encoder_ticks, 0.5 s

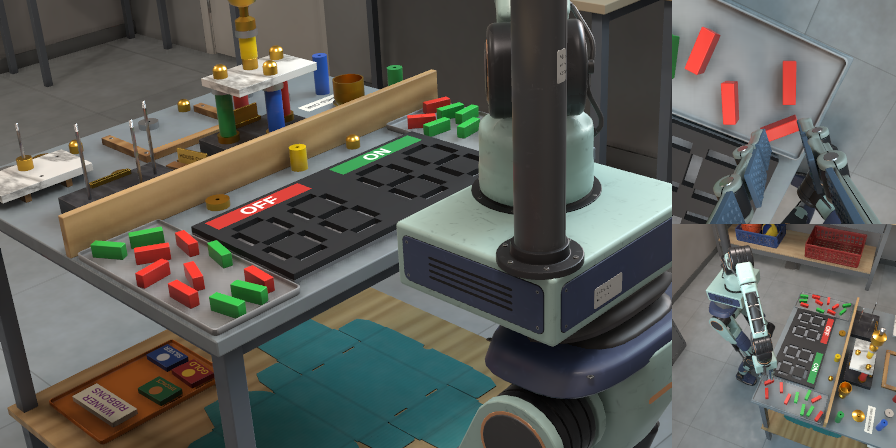R joints 49 46 -4 81 4 54 -2, 388 -454 110, -1 1 -100, -79 -61 0, 30. Torso joints 373. Base. Camera -713 952 750, 68 -59 -43, -68 -73 -8
2606,2571,2001,2973,2088,2658,2025,30,373,0,0,2048

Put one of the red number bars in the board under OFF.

2606,2669,1969,2865,2130,2665,2150,30,373,0,0,2048
